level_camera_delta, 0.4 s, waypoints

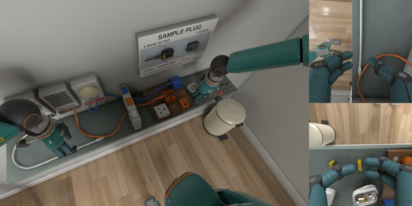R 257 623 371, 1 100 1, -90 2 -43, 14, tips 0 -17 129, 12 14 131, -12 15 130. L -273 544 130, 0 100 -1, -40 1 91, 30, tips 0 24 146, 12 -23 147, -12 -23 147. Base. Camera 633, 4 88 48, 100 -5 0

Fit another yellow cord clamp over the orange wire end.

R500491500500500500501t500499500i500501500m500501500 L500500500500500500499t500500500i500500500m500500500
